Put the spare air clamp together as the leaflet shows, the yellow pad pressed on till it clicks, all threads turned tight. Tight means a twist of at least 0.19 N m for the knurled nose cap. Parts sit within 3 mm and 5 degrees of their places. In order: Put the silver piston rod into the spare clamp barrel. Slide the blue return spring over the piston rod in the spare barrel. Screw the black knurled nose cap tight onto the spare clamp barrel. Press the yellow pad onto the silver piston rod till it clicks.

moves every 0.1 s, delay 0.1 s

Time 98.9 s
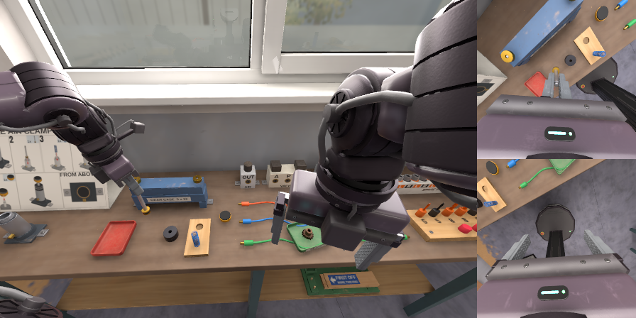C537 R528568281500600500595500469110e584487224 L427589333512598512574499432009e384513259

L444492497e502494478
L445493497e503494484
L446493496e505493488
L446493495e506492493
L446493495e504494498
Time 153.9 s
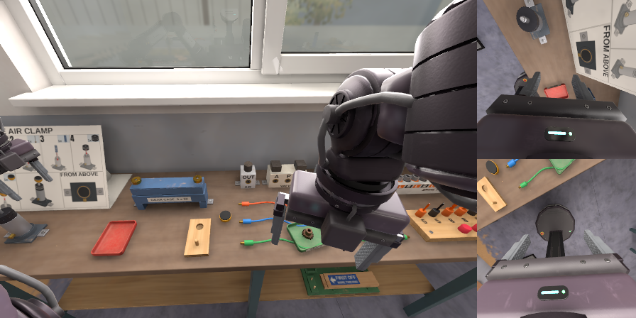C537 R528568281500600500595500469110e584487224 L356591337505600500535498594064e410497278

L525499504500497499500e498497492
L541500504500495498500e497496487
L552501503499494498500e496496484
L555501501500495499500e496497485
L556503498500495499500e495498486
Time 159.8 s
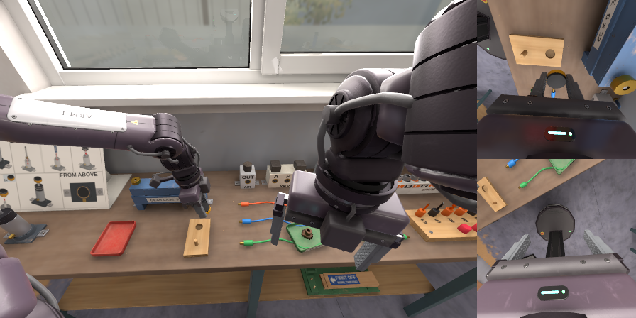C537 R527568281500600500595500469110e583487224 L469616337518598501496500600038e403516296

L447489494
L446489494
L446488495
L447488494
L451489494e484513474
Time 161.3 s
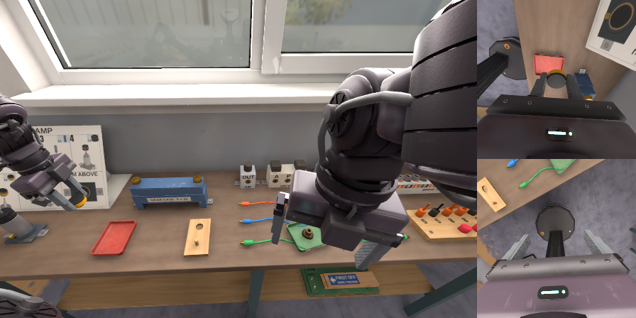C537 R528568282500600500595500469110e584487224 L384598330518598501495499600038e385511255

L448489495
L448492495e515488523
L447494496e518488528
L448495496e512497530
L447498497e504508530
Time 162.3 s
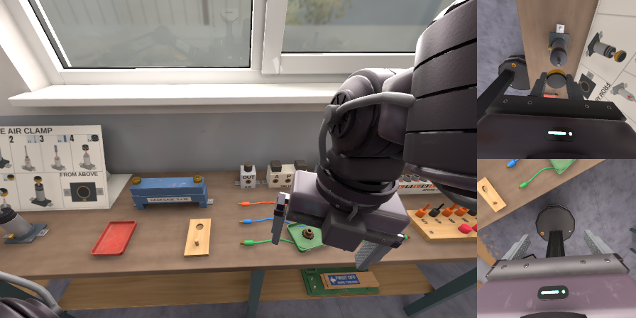C537 R528568281500600500595500469110e584487223 L330594328517598501496500600038e392514277

Le497506503
L501499499
hold
hold
L500502500
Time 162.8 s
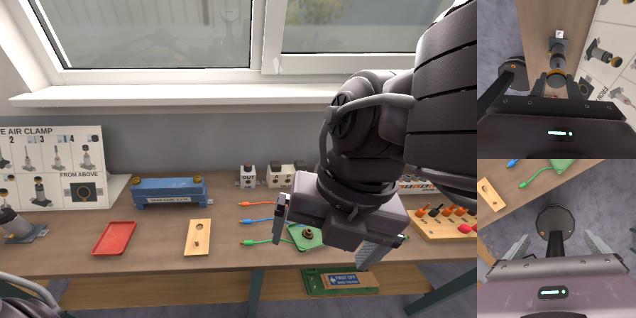C537 R528568281500600500595500469110e584487223 L328595328517599501495500600038e390517279

L500506501
L501509501
L501509500
L501508499
L501507499
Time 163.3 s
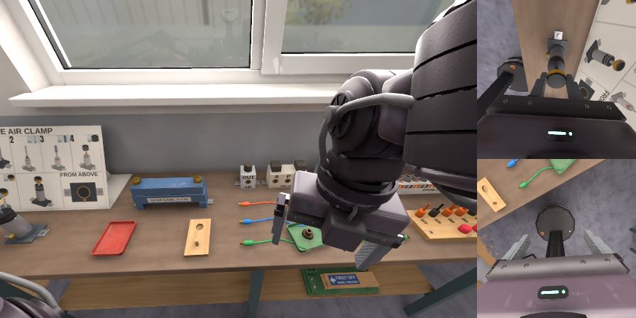C537 R528568281500600500595500469110e584487223 L328599329517599501495500600038e389519279

L501507499e499503500
L501510499e498503499
L501514499e497505500
L500517499e497506501
L500519499
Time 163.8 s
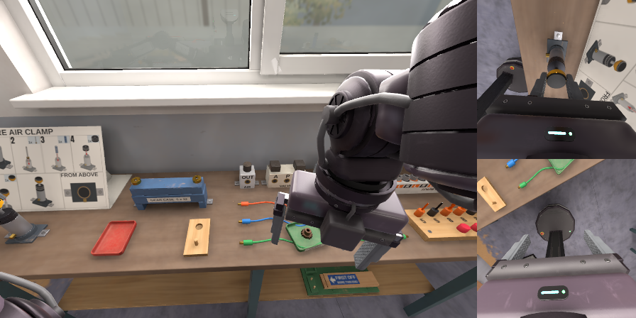C537 R527568282500600500595500469110e583487225 L327600330516599502495499600038e387519280

hold
hold
hold
L500512499
L500506499
L500500499
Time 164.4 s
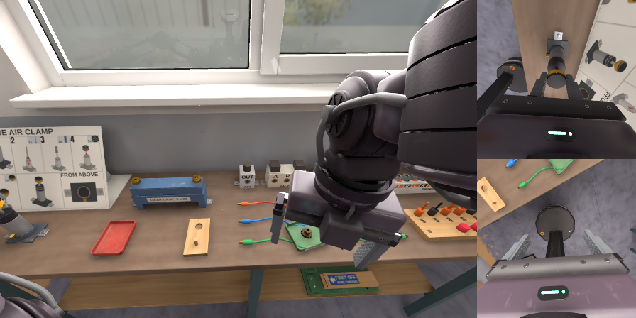C537 R527568282500600500595500469110e583487225 L327600330517599501495500600038e388520281

L500495499
L501494499
hold
hold
hold
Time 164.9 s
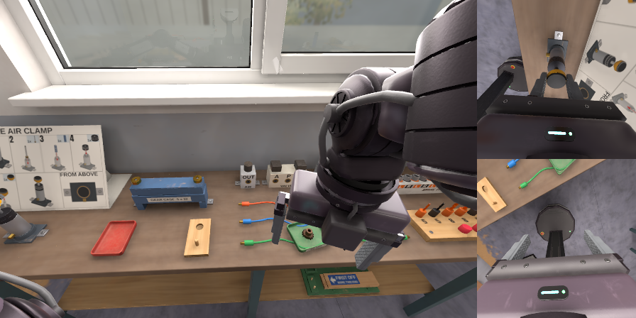C537 R528568281500600500595500469110e584487223 L328599329517598501495500600038e389518279

L501499499
L501502499500500500534
hold
hold
hold
hold
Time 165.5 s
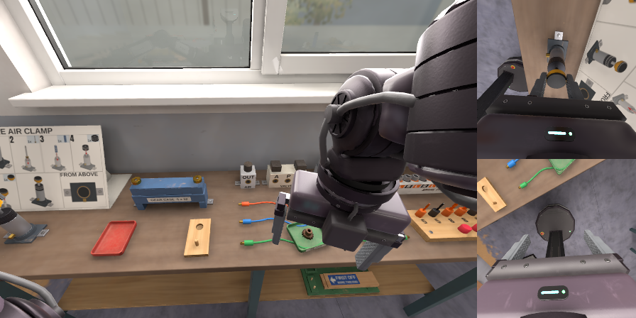C537 R528568281500600500595500469110e584487223 L327600329517599501495500600045e389518279

hold
L501498498
L500491498
L500482498
L500472499
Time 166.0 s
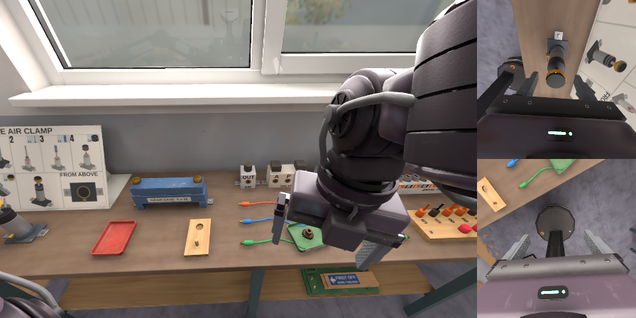C537 R528568281500600500595500469110e584487223 L327599329517599501495500600072e389518279

L500466498
L504463493
L509465487
L516472482
L521480479
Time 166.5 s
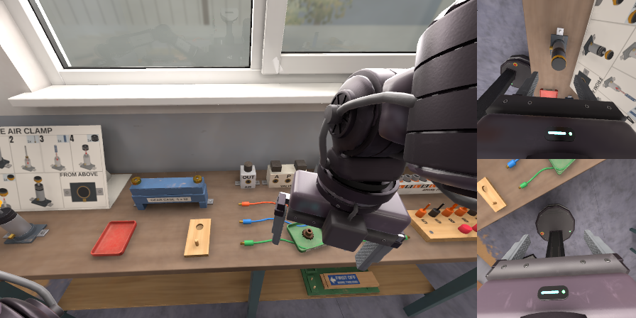C537 R528568281500600500595500469110e584487223 L329582326517599501495500600072e393510276

L518487482
L512491487
L506496493
hold
hold
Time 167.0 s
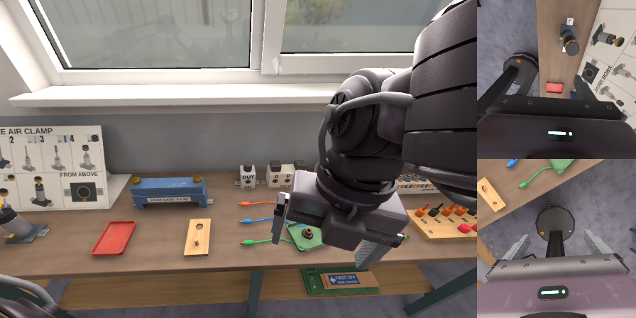C537 R528568282500600500595500469110e584487224 L336575319517599501495500600072e399500269

hold
hold
hold
hold
L501499498
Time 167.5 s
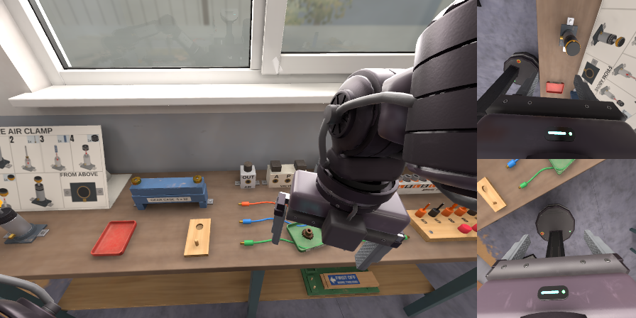C537 R528568282500600500595500469110e584487224 L336575319517599501495500600072e400500269

hold
hold
hold
hold
hold
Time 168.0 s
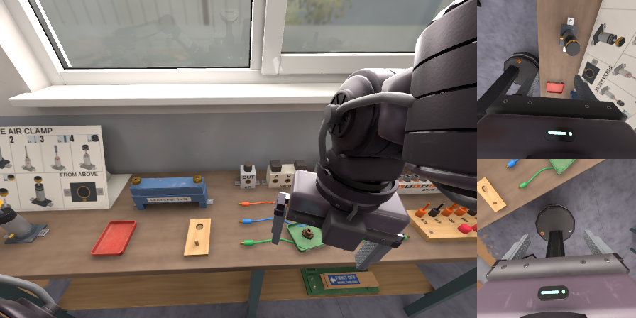C537 R528568282500600500595500469110e584487224 L336575319517599501495500600072e400500269

done
